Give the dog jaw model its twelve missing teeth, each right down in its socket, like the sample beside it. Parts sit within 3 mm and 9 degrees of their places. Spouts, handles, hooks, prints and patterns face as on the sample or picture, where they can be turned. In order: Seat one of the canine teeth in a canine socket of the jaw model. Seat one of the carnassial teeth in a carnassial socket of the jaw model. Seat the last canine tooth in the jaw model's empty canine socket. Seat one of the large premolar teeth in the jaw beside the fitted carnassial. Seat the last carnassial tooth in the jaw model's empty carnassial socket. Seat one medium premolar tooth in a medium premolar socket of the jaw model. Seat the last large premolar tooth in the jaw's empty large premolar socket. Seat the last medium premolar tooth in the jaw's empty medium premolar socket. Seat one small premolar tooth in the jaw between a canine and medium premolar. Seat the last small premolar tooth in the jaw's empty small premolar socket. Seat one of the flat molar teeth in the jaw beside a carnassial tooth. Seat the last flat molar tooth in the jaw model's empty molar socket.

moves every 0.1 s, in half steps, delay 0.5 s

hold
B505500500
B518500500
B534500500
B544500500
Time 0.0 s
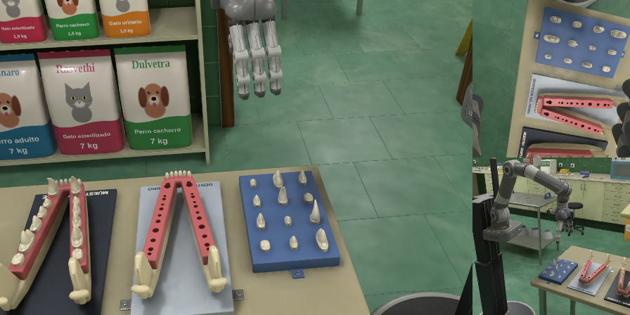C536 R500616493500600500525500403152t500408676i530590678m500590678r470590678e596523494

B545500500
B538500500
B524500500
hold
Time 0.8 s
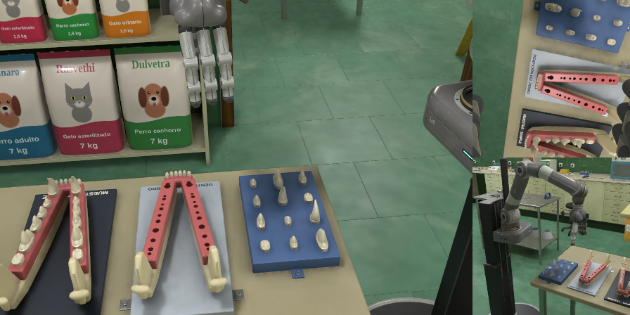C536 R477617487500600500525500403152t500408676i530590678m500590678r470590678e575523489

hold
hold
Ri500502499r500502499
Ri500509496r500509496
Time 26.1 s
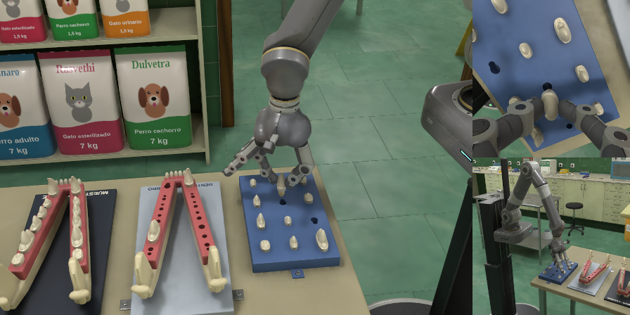C536 R517675482500600500409500542013t500481676i530612667m500517678r470612667e570525481

R381478502502506501500
R381494502e427554505
R384506502500504503500
R398520504
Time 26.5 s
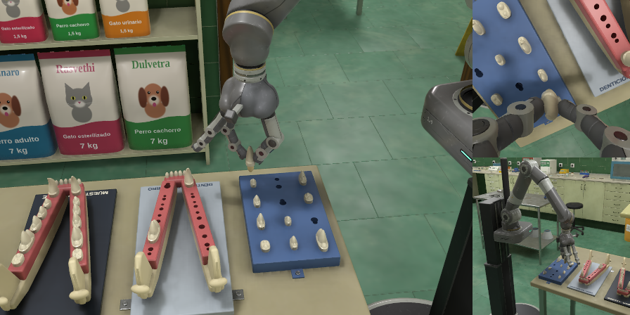C536 R498660483500600501411500545013t500481676i530609669m500517678r470609669e572523480

R419530501500504503500
R451540502
R479548500
R494546500
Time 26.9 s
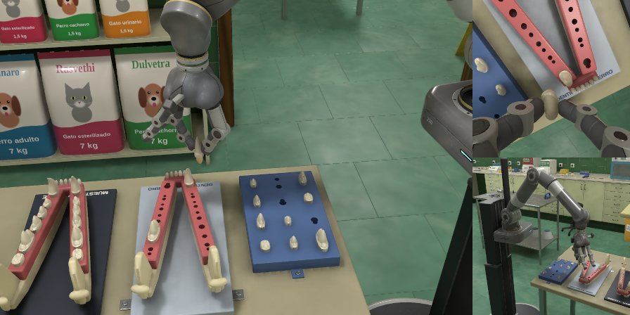C536 R471656484500600501412499548013t500481676i530609669m500517678r470609669e558533480

R497536500
R500526500
R502516501
R503506500
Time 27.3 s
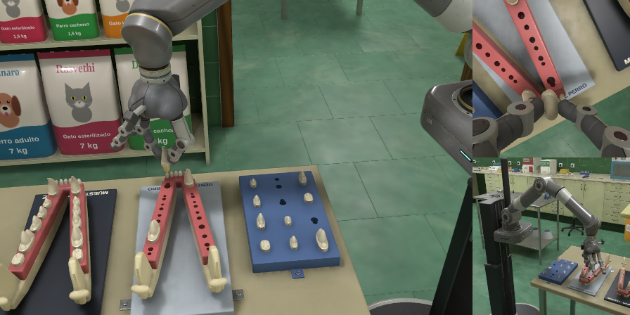C536 R456663484500600502413499550013t500481676i530609669m500517678r470609669e545546481

hold
hold
hold
hold
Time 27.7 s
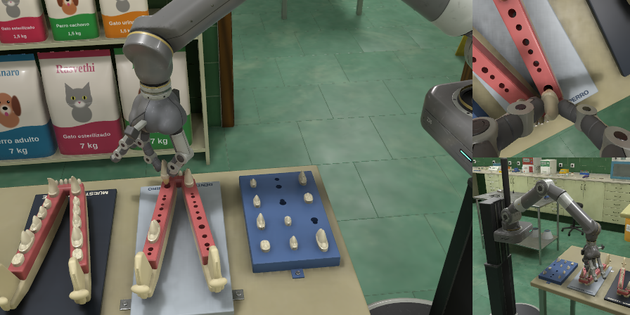C536 R456670484499600502413498550013t500481676i530609669m500517678r470609669e542550481

R500502500
R500506500497500500500
R500508500
R502510501
R502510501
R500510500
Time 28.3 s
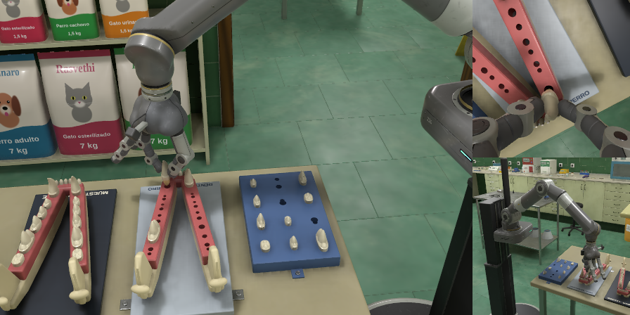C536 R456671484499600502413498550013t500481676i530609669m500517678r470609669e541550481

R500510500
R500514500
R500518500
R500520500
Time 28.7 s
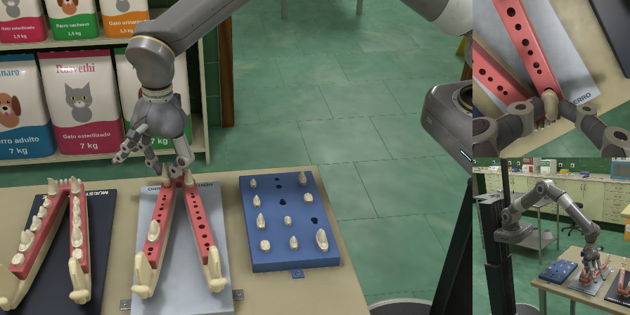C536 R456673484499600500413499550013t500481676i530609669m500517678r470609669e541551481

R502520501
R502522501
R498502499500500500500
R500496500
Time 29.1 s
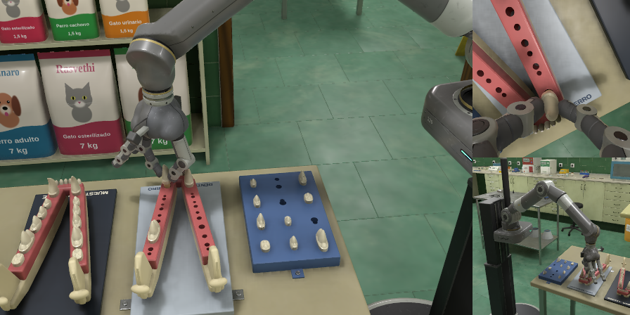C536 R456674484498600500413498550013t500481676i530609669m500517678r470609669e540552481

hold
hold
hold
hold
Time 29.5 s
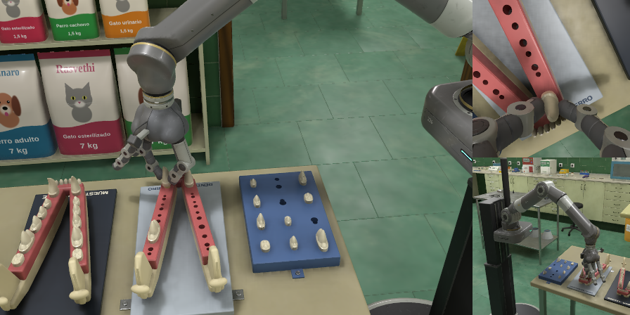C536 R456676484498600500413498550013t500481675i530609669m500517678r470609669e540553481

hold
R500500500i500504497m500491497r500504497
R500502500498502499500t500506499i500503498r500503498
R501504498i500502498
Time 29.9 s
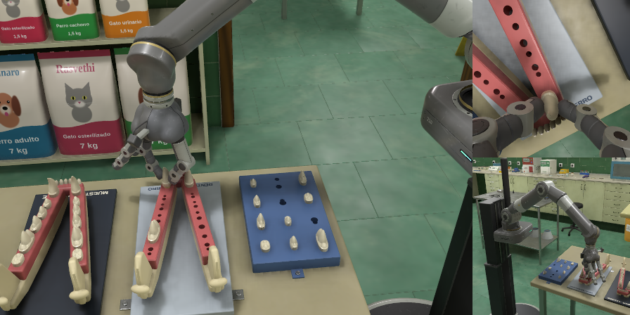C536 R456675484498600500413498550013t500481676i530609669m500517679r470609669e540552481

R501508498m500491496r500502498
R500512500i500501499
R500514500i500496502
R500516500i500494504r500502498
R500518500
R500520500i500495503
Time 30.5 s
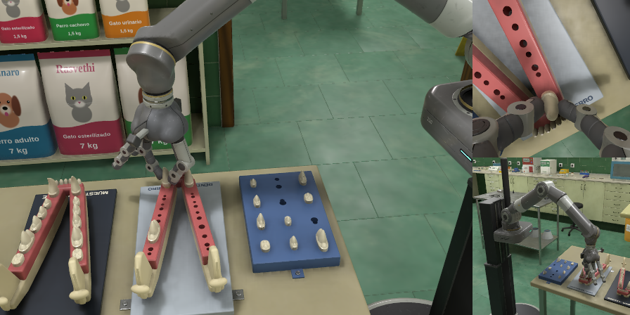C536 R456675484498600500414499550013t500481676i530610669m500517678r470611668e540553482

R500520500
R500520500
R500520500
R500522500i500498500
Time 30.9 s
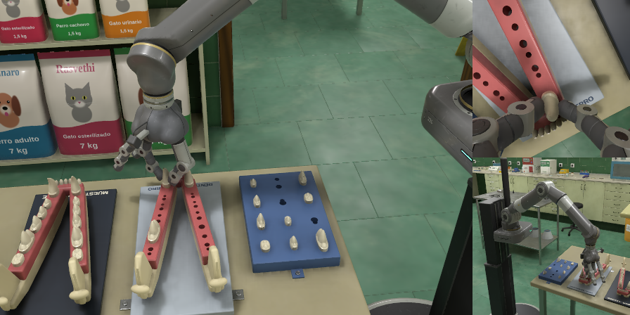C536 R456676484498600500414499550012t500481676i530607670m500517678r470605672e540553482

hold
R497502500i500498501m500491498
hold
hold
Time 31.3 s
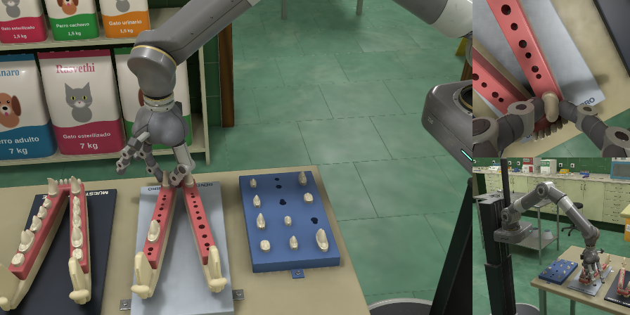C536 R456677484498600499414499550012t500482676i530603673m500517677r470605672e539554482

hold
hold
hold
R500504500m500492498r500506496
Rt500502499m500497499r500503498
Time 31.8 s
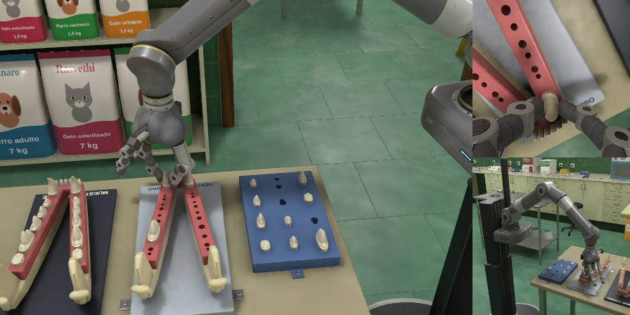C536 R456677484499600500414499550013t500481676i530601673m500517678r470605672e539554482

R500502500t500499500m500500499r500501500
R500500500t500498500m500502500
R500496500t500497500m500503500
R500488500t500496500m500504500r500499500
R500474500i500503498m500503500r500501499
R503460500i500513492r500510493
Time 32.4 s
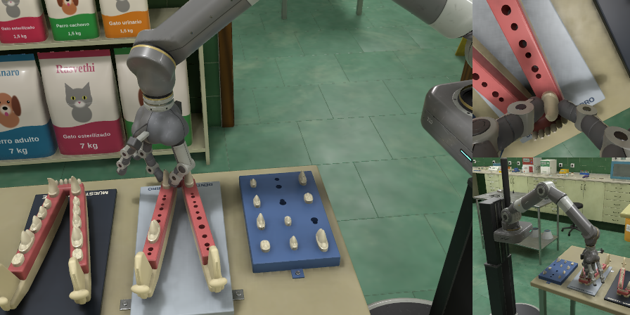C536 R456677484499600500414499550014t500480676i530600674m500517678r470605672e539554482

R509452502500508500500i500516490r500515489
R519454503500518500500i500516489r500515489
R539464507500536500500i500513490r500511491
R559474515501556498500i500509493r500507494
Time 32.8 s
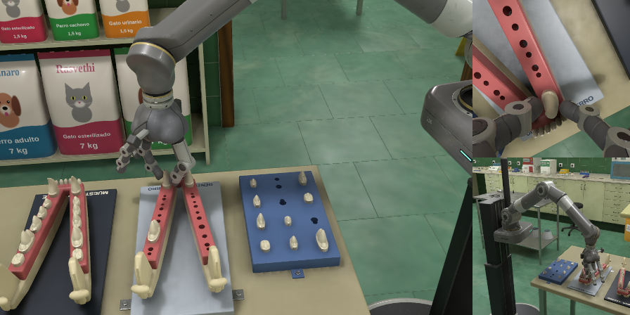C536 R456675484499600500414499550020t500477676i530600674m500521678r470604672e540553482

R582486519501578498500i500506495r500504496
R598496522500592500500r500503498
R604500524500598500500
R606500524498602499500i500503497
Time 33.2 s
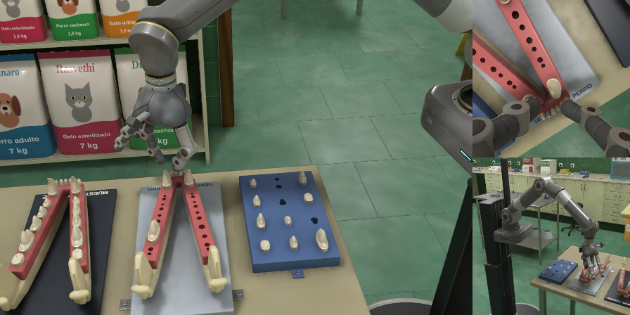C536 R459665485498600500419499559023t500476676i530617664m500522678r470619662e544547481

R606500524500602497500
R606504524500602497500
R606512524498602499500
R605520526498602499500
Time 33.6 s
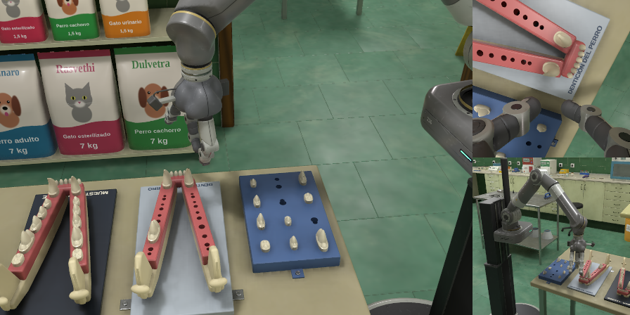C536 R478663489498600501469499595023t500476676i530622660m500522678r470625657e556535476

R604530524500600497500
R599542523501594498500
R582552519501578498500
R562560514501560498500
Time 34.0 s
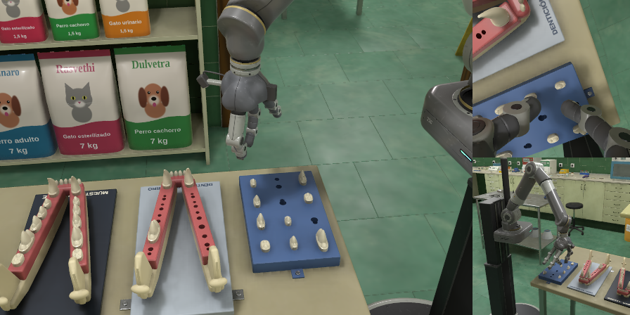C536 R502663494499600501546500589023t500476676i530622659m500522678r470625657e569526472

R539562510501538498500
R519556506498518499500
R507544504500506500500
R503534503e470516516
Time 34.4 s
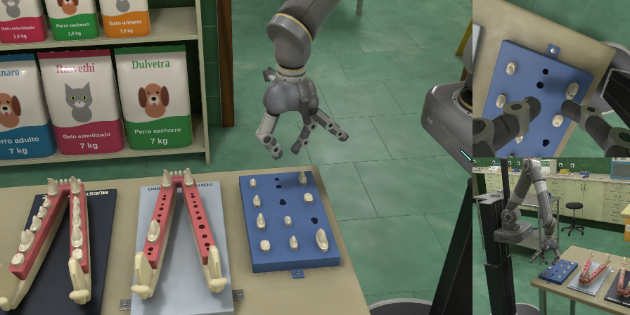C536 R524671499499600500594501534023t500476676i530622659m500522678r470625657e576522470

R501524498
R500514497
R498506499
hold
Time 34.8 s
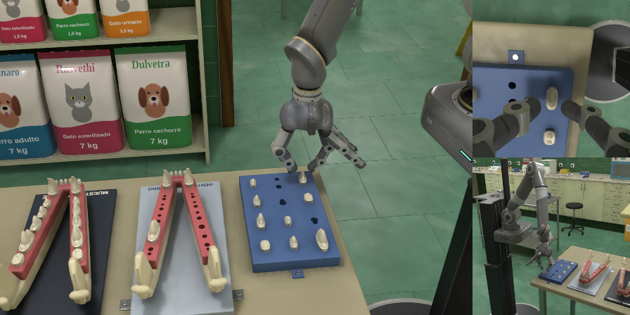C536 R532684501500600500600500509023t500476676i530622659m500522678r470625657e568527470

hold
Rt500506500i500503498m500496500
Rm500495500
Rt500506500m500495500
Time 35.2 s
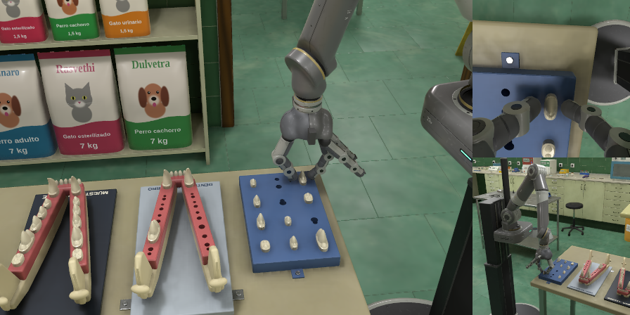C536 R532689500500600501600500509023t500476676i530622659m500522678r470625657e563530472

Rt500506500m500495500
Rt500506500m500495500
Rt500502499m500499499
Rt500503498i500498502m500495498r500499501
Rt500504498i500493506m500493497r500495504
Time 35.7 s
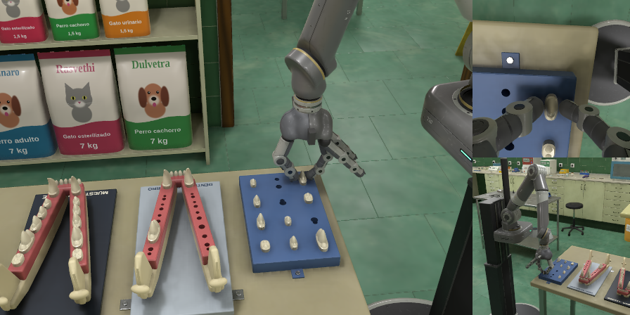C536 R532689500500600501600500509015t500480676i530624658m500518678r470625657e563530473

Rr500493506
R500494500i500492506r500492506
R500484500i500492506r500492506
R500470500i500492506r500492506
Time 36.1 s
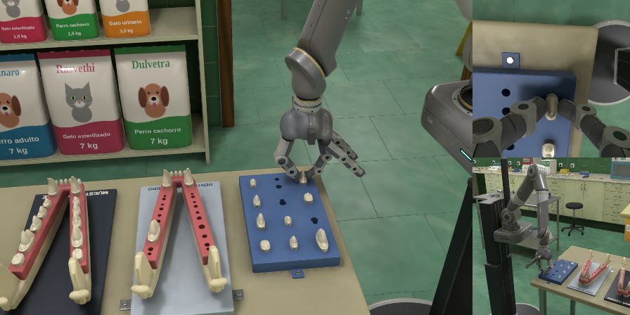C536 R532689500500600501600500509011t500483677i530625657m500517679r470625657e563530473

R497458497i500492505r500492505
R481446488498502499500i500493504r500493504
R459440477
R429444459501504498500i500497502r500497502
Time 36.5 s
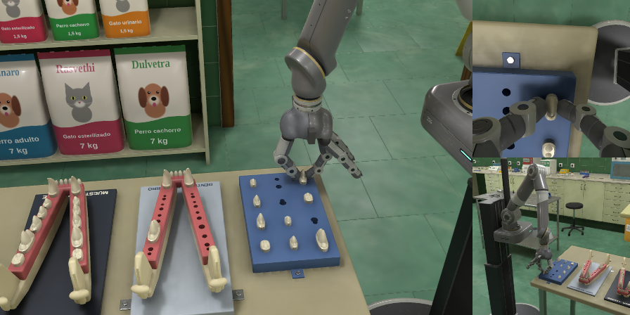C536 R532688500500600501600500509010t500483676i530617663m500516678r470617663e563529472

R404454445503506497500
R387468435501506498500
R379482431500506497500
R376492432500508497500e446552458
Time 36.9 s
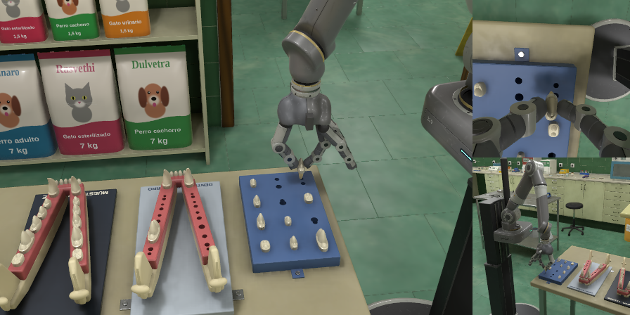C536 R529677499500600500600500509010t500483676i530607670m500516678r470608669e571525469

R378498430500508500500
R379500431500506500500
R379502431500506500500
R381504433499506502500
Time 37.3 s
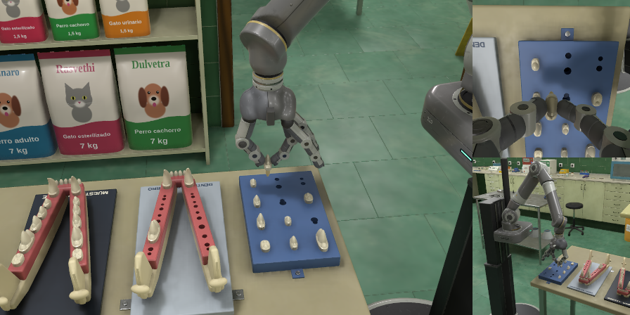C536 R507668487501600501600499504010t500483676i530605671m500516678r470606671e571527459

R388506436499506502500
R410514451499504502500
R434520463499504502500
R462518483
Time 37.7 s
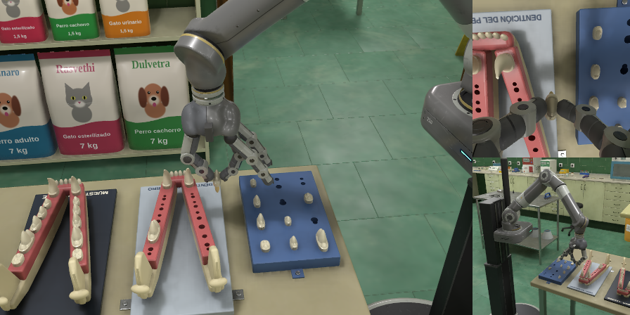C536 R480667472504600502600496499010t500483676i530605671m500516678r470606671e558541449

R484512494
R496506499
hold
hold
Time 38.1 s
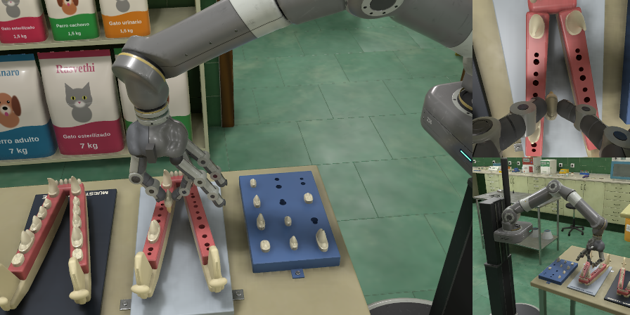C536 R458670460505600502600495494010t500483676i530605671m500516678r470606671e545558445

hold
R500500503499500502500
hold
R499502502499498504500
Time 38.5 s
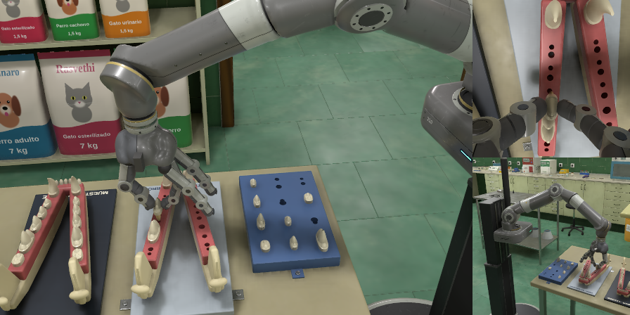C536 R454672458504600501600496494010t500483676i530605671m500516678r470606671e541564445

R499506502
R500510500
R500512500
R500512500
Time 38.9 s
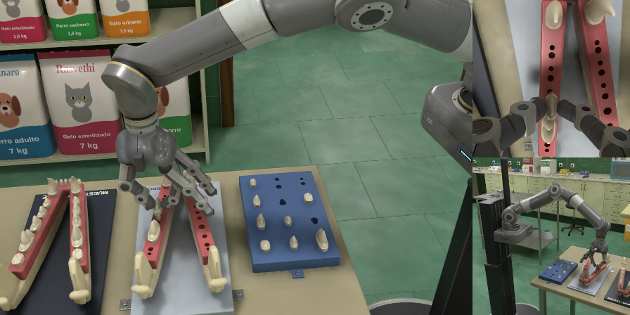C536 R454672458504600501600496494010t500483676i530605671m500516678r470606671e542564445

R500512500
R500514500
R500516503
R502518501
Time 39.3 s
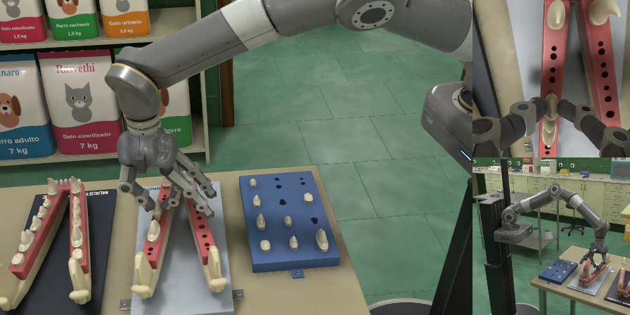C536 R454674458502600500600498494010t500483676i530605671m500516678r470606671e542563445

R502518501
R502520501
R500518500
R500518500
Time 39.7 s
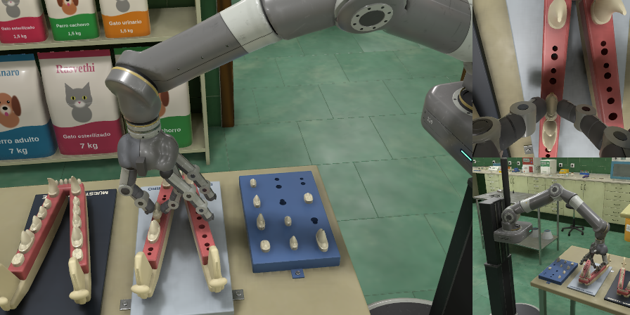C536 R454675458502600500600498494009t500483676i530605671m500516678r470606671e541564445

R502518501
R502520501
R497502500500500500500
R499502502
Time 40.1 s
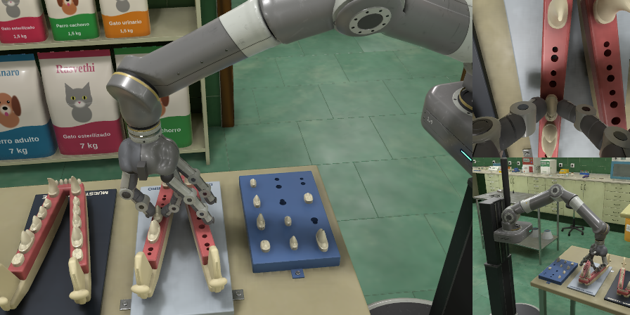C536 R454678458502600500600498495009t500483676i530605671m500516678r470606671e541565445

R500504500
hold
hold
hold
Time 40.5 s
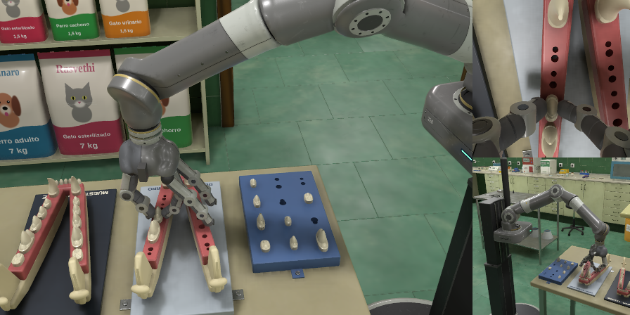C536 R454678458501600500600499494010t500483676i530605671m500516677r470606671e540566445

R502504501501500498500
R502502501t500502499m500497499
R500500503t500500499m500501500
R500498503t500498500m500502500
R500498500t500497500m500503500
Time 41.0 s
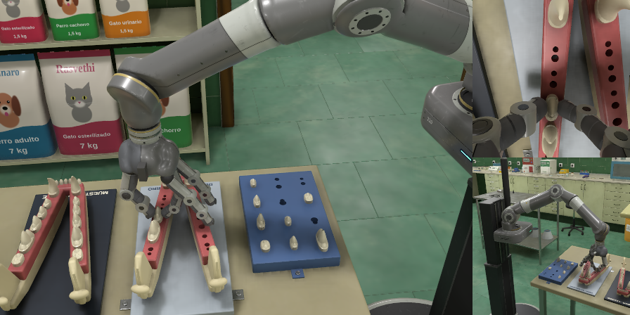C536 R454678458501600500600499494010t500484676i530605671m500516678r470606671e541566445

R500492500t500496500m500504500
R500486500t500493500i500506496m500505500r500506496
R506472500i500513492m500503500r500512492
R517462499t500496500i500514490r500514490
R541456496500498500500i500512491r500513491
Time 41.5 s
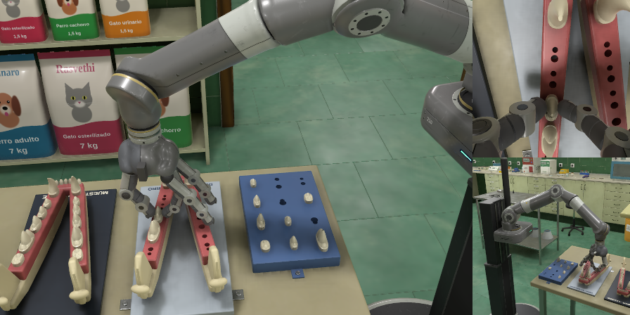C536 R454678458502600501600498494012t500482676i530605671m500518678r470606671e541566445

R569458491500496500500r500508493
R600468489500494500500i500507494r500505496
R622482488500494500500r500503497
R634492487501494498500
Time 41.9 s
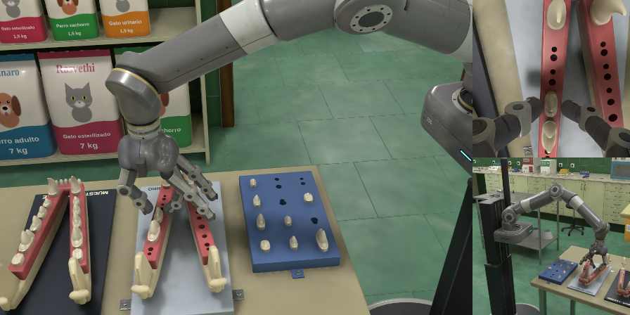C536 R454674458502600501600498494022t500477676i530610668m500522678r470610668e542564445

R635498488501494498500i500504496
R635504488500494497500
R637510487500494497500i500503497
R637522487501492498500i500505496e571452519
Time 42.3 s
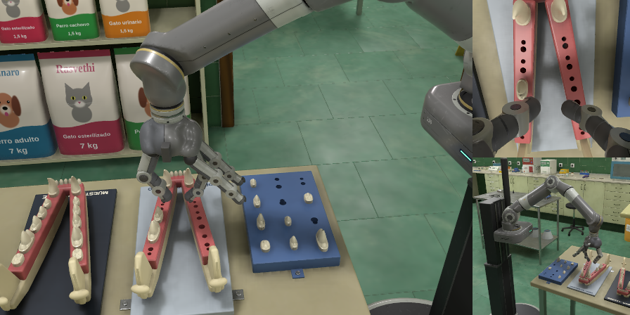C536 R469666457501600500600499497024t500475676i530619662m500522678r470623659e554549442

R634532487501492498500
R618544489500494497500i500503497
R596552491500496497500
R565556493
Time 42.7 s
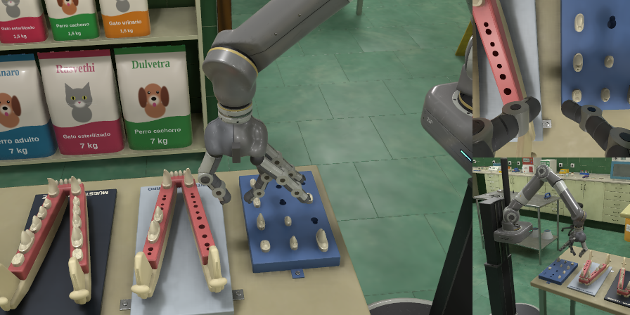C536 R498665453500600500600500502024t500475676i530622660m500522678r470624657e573533442

R537554498501498498500
R516546500
R504534501498500499500
R500522500
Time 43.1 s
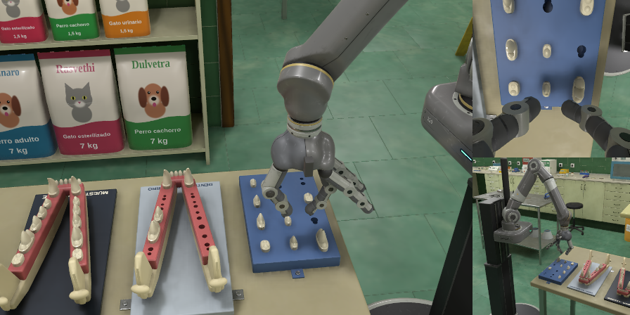C536 R527672450500600500600500507024t500475676i530625656m500522678r470624657e587525445

R500514500
hold
hold
hold
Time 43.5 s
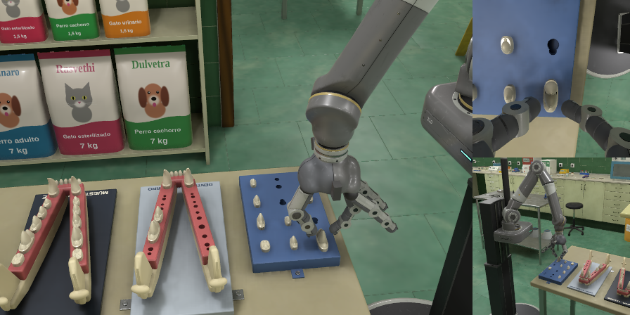C536 R537684449501600501600499509024t500475676i530625657m500522678r470624657e583528442

hold
Rt500505500m500495500
hold
Rt500505500
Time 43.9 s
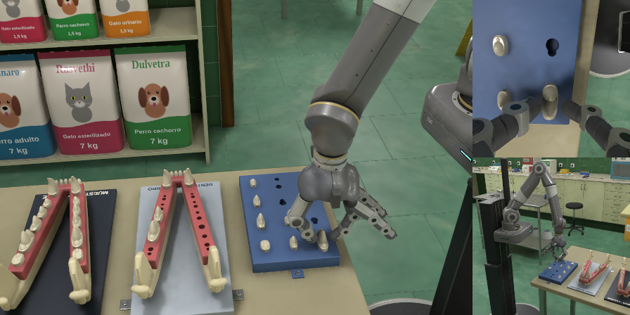C536 R537687449501600500600499509024t500475676i530625657m500522678r470624657e580530442

Rt500505500m500495500
Rt500505500m500495500
Rt500505500
Rt500502499m500498499
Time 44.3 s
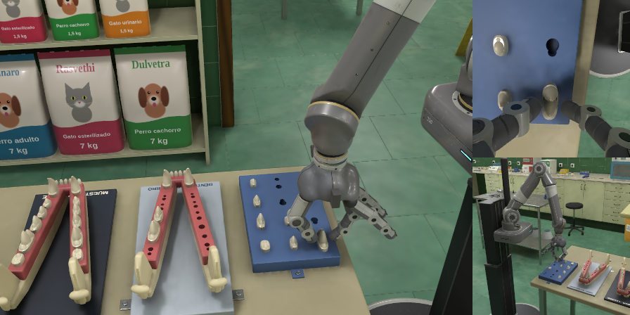C536 R537687449501600500600499509020t500477676i530625657m500520678r470624657e580530442

Rt500504498i500495505m500494497r500496503
R500498500i500493506r500494505
R500492500t500505498i500493506m500493497r500493505
R499478502i500492506m500493498r500494505
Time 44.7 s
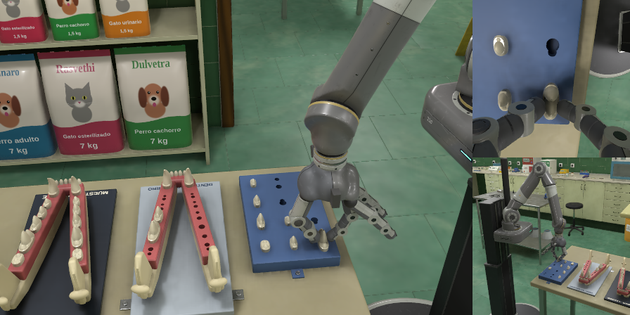C536 R537687449501600500600499509011t500482676i530625657m500516678r470624657e580529442

R499464502i500492506r500494505
R483452498500498500500i500492505
R454440497500496500500i500493505r500494504
R418440497501494498500i500495503r500493505
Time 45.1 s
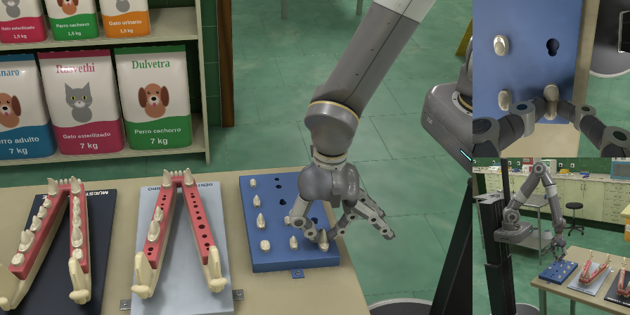C536 R537687449501600500600499509010t500482676i530620661m500515678r470621660e580529442

R385446495501492498500i500495503r500493505
R365460493501490498500
R361474495500490497500r500496502
R364488495500490497500e417554488
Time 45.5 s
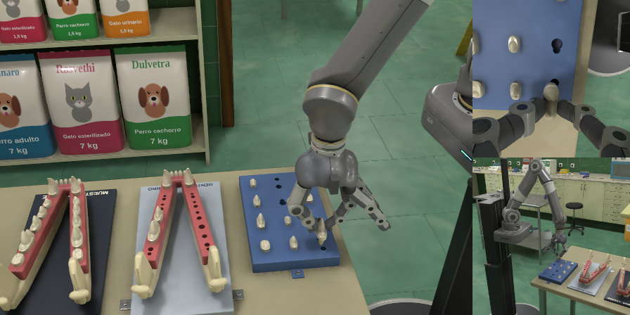C536 R534678449501600500599499510010t500482676i530611667m500515678r470614665e586526444

R366498495500490500500e413562493
R385510495500492500500e423560497
R415518497499494502500e439552500
R449520498499496502500
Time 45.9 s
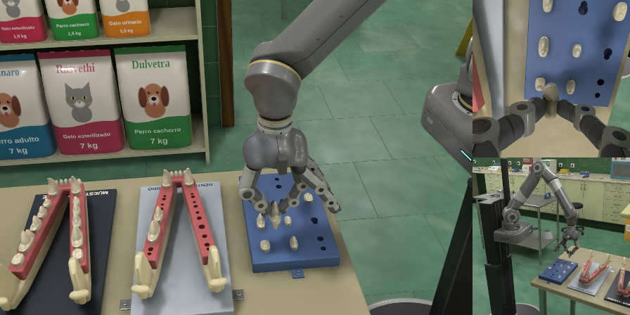C536 R508667448502600500599497517010t500482676i530606671m500515678r470607670e581529442

R480516498
R498510499
hold
hold
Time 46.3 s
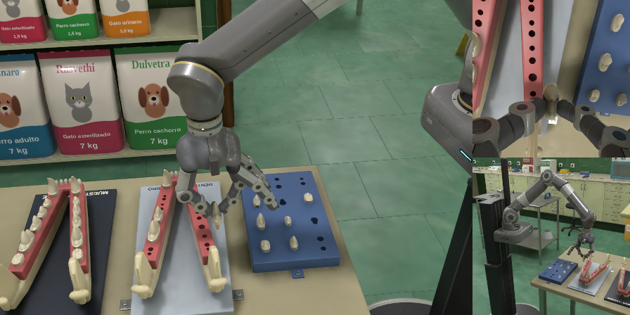C536 R481667447505600501597495523010t500482676i530606671m500515678r470605671e562542440

hold
hold
R500500500500500503500
R500502500
